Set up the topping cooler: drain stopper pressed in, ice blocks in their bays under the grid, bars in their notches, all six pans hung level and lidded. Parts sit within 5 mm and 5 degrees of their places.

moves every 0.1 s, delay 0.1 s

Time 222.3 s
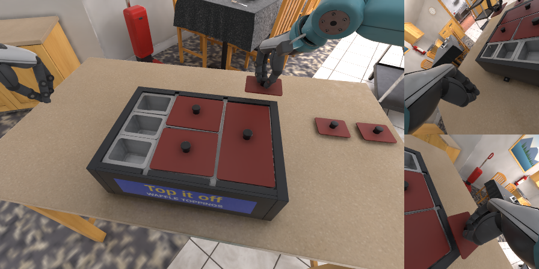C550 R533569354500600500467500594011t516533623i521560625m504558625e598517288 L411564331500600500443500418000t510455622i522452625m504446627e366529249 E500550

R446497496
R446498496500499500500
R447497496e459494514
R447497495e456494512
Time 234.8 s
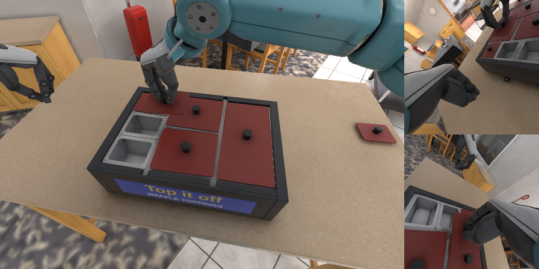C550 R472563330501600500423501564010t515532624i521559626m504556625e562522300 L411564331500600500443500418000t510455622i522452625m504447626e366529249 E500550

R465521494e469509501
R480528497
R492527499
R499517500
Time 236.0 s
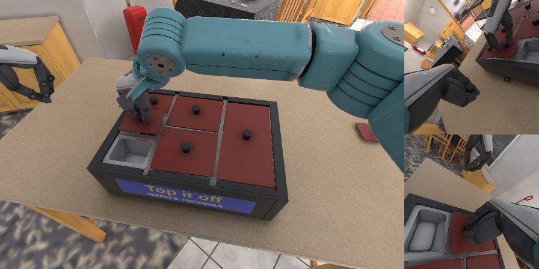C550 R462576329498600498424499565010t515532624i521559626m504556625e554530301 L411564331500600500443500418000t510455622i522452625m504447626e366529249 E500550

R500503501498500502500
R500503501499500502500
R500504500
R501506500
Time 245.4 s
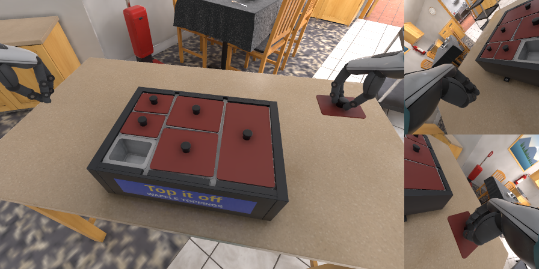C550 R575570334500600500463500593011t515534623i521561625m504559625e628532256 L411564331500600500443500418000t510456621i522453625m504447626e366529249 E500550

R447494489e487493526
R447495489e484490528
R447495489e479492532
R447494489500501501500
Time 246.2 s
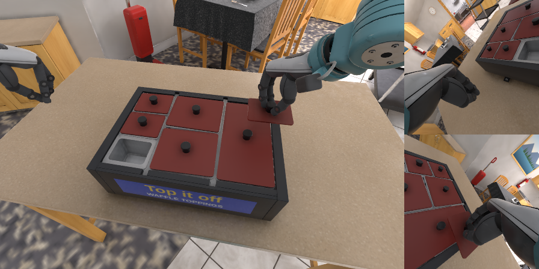C550 R530565324500600500464500593011t515534623i521561625m504559625e607526283 L411564331500600500443500418000t510456621i522453625m504447626e366529249 E500550

R447494489
R447494489
R447495489
R447495489500501500500
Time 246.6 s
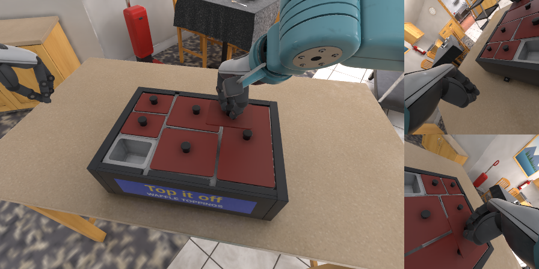C550 R507563320500600500464500593011t515534623i521561625m504559625e586521295 L411564331500600500443500418000t510456621i522453625m504447626e366529249 E500550

R447494489t499511497e447488514
R447494489e447488509
R448495489e447491505
R448496488e448492501
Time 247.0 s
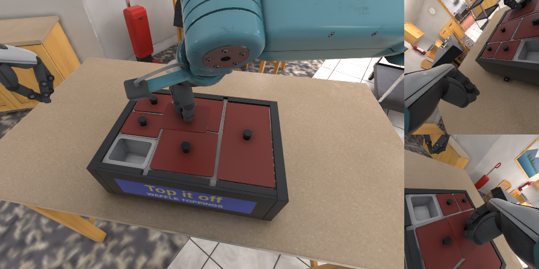C550 R484560315500600499465501594011t514534623i521560624m504559625e563516299 L411564331500600500443500418000t510456621i522453625m504447626e366529249 E500550

R450500489e450495498
R454506490501501501500e454497495
R464519492e464502495
R475529495t502512496e476512498
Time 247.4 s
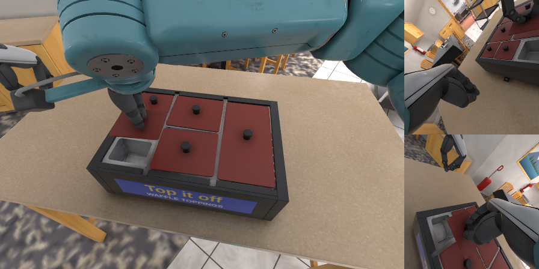C550 R463562310500600500466500594011t514534623i521560624m504559625e543515297 L411564331500600500443500418000t510456621i522453625m504447626e366529249 E500550

R487532498e487517501
R496529499
R500517500
R500506499
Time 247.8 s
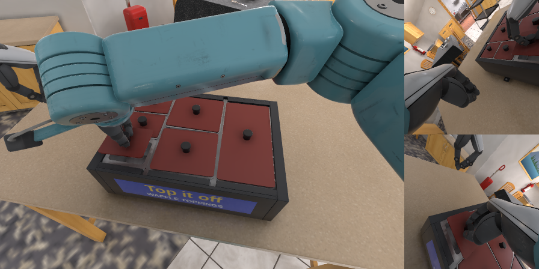C550 R458574309500600500466500594011t514534623i521560624m504559625e540521298 L411564331500600500443500418000t510456621i522453625m504447626e366529249 E500550

hold
R500500500
hold
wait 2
R500503500499500500500
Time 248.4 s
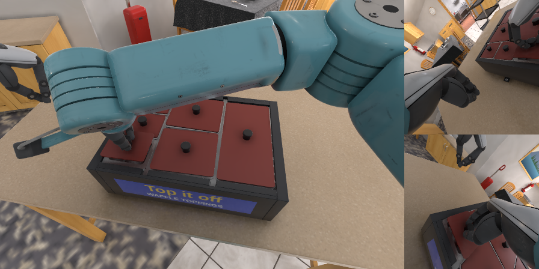C550 R458575309500600500466500594011t514534623i521560624m504559625e540521298 L411564331500600500443500418000t510456621i522453625m504447626e366529249 E500550

R500506500499501500500
R500507500499501500500
R500506500499501500500
R500506500
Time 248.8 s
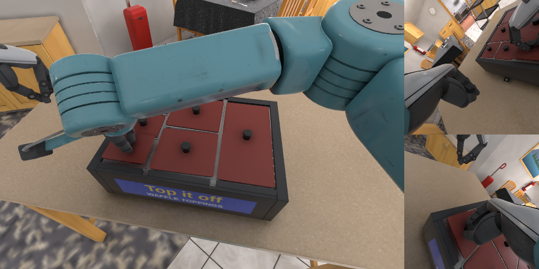C550 R458577309500600499467501594011t514534623i521560624m504559625e540523298 L411564331500600500443500418000t510456621i522453625m504447626e366529249 E500550

R500505500e499509501
R500505499e499511501
R500504500e500511501
R500503500
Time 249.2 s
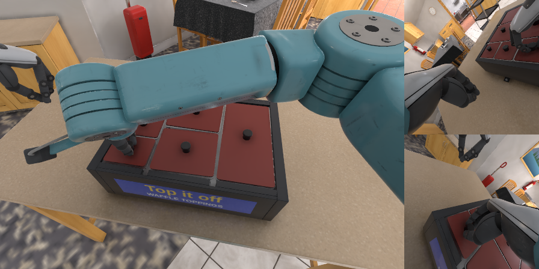C550 R458579309500600498467501594011t514534623i521560624m504559625e539526298 L411564331500600500443500418000t510456621i522453625m504447626e366529249 E500550

hold
hold
R500501500
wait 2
Rt501506499i499496499m500498499
R500500500t500499500i500499500m500499500
Ri500501500m500501500
R500499500t500499500i500502500m500502500
Rt500499500i500503500m500503500
R500498500t500498500i500503500m500503500
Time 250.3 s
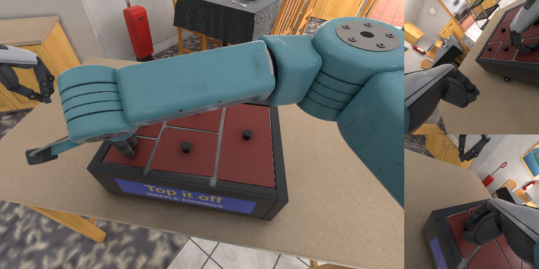C550 R458580309500600498467501594016t514531624i521563625m504561625e539527299 L411564331500600500443500418000t510456621i522453625m504447626e366529249 E500550

R500497500t500492500i500508500m500510500
R500495500t501492500
R500486500
R503476501i500502501
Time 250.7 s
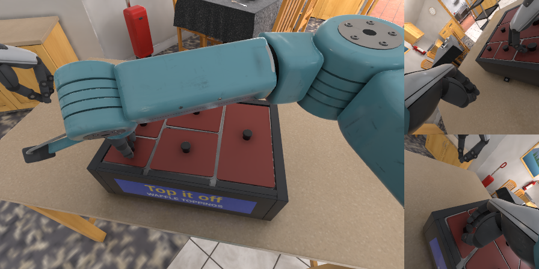C550 R458578309500600498467501594030t514524624i521570625m504570625e539527299 L411564331500600500443500418000t510456621i522453625m504447626e366529249 E500550

R517472503500499500500t500499501
R532474505500498500500e535482504
R545484508500497500500e546483503
R550494509500497499500
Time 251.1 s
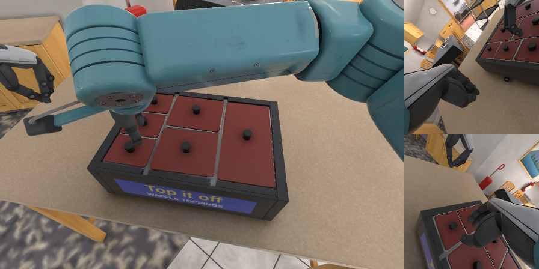C550 R468567311499600499465501594033t515523625i521571626m504571625e547521299 L411564331500600500443500418000t510456621i522453625m504447626e366529249 E500550

R552499509500497499500
R552499509500497500500
R552499509499497500500
R552499509499497499500e556503486
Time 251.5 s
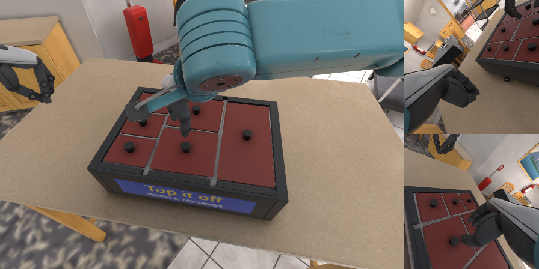C550 R490566315499600499461500592033t515523625i521571626m504571625e571520299 L411564331500600500443500418000t510456621i522453625m504447626e366529249 E500550

R552499509500496499500
R552499509500497499500
R552499509500497500500
R552499509500497500500
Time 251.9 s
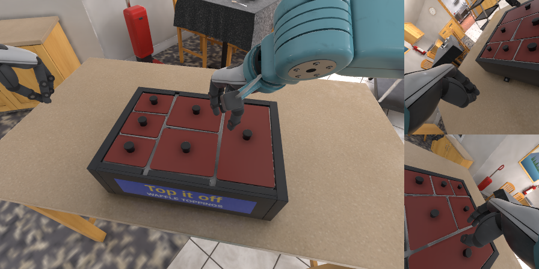C550 R515565319500600499456500590033t515523625i521571626m504571625e599524288 L411564331500600500443500418000t510456621i522453625m504447626e366529249 E500550

R552499509500497499500
R552499509500497499500e538503465
R552499509500497500500
R553499509500497500500
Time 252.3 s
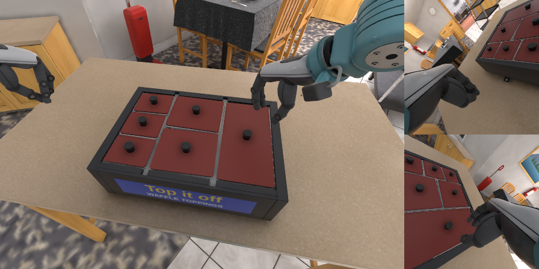C550 R538565323500600500452500588033t515523625i521571626m504571625e617526273 L411564331500600500443500418000t510456621i522453625m504447626e366529249 E500550

R553499509500496500500
R552499510500496499500
R552499509500497499500
R552499509500497500500
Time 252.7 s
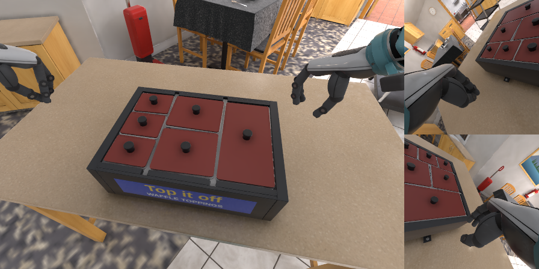C550 R560564327500600500447500585033t515523625i521571626m504571625e626530259 L411564331500600500443500418000t510456621i522453625m504447626e366529249 E500550

R552499509500497500500
R550499509500497499500
R542499507500497499500
R531500505
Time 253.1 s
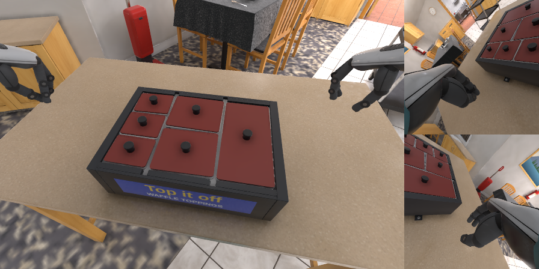C550 R581564330500600500443500582033t515523625i521571626m504571625e630531250 L411564331500600500443500418000t510456621i522453625m504447626e366529249 E500550

R517500503
hold
hold
hold
hold
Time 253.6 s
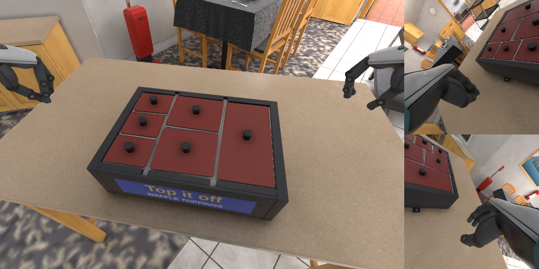C550 R585564331500600500443500582033t515523625i521571626m504571625e630531249 L411564331500600500443500418000t510456621i522453625m504447626e366529249 E500550

hold
Lt500505501i501495501m500497499
Lt500515502i501485502m500489501
Lt500521502i501478502m500487501
Lt501517501i500482500m500486500
Lt502510500i499489499
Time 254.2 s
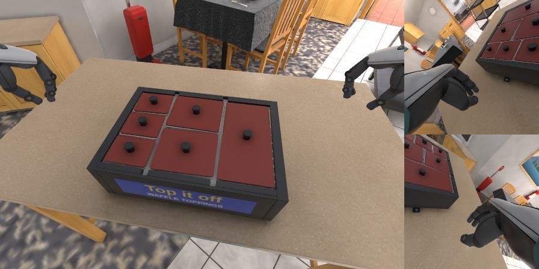C550 R585564331500600500443500582033t515523625i521571626m504571625e630531249 L411564331500600500443500418020t510471623i523437627m504436627e366529249 E500550

Lt502504500
Lt502501501
Lt502500501
hold
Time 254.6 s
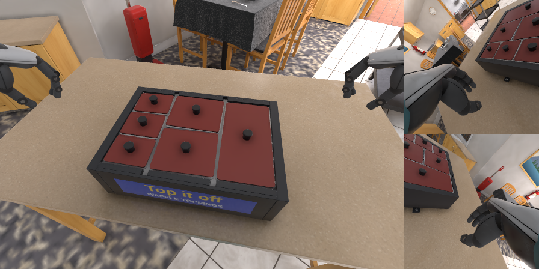C550 R585564331500600500443500582033t515523625i521571626m504571625e630531249 L411564331500600500443500418034t512478624i522430625m504430626e366529249 E500550

hold
Lt501500500
hold
Lt501500500
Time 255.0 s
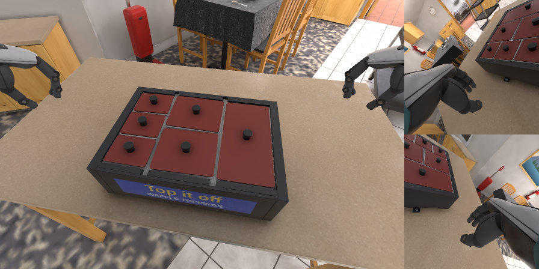C550 R585564331500600500443500582033t515523625i521571626m504571625e630531249 L411564331500600500443500418033t514477624i522429625m504430626e366529249 E500550

hold
hold
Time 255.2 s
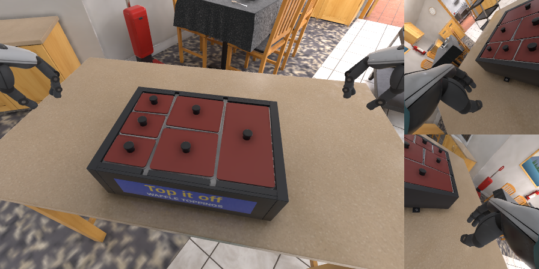C550 R585564331500600500443500582033t515523625i521571626m504571625e630531249 L411564331500600500443500418033t514477624i522429625m504430626e366529249 E500550

Lt501500500
done
